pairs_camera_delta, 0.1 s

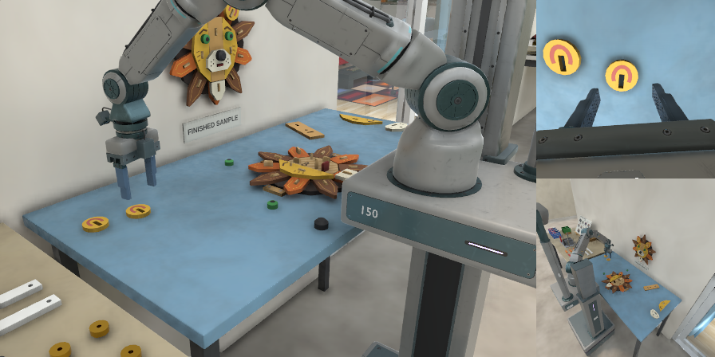R -282 18 1029, 1 92 39, 48 -35 80, 69. Base. Camera 1302, -1 -92 -39

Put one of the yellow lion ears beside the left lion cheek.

position x=-8 y=+13 z=+2 rotation rx=-0.1 ry=-0.1 rz=+0.4
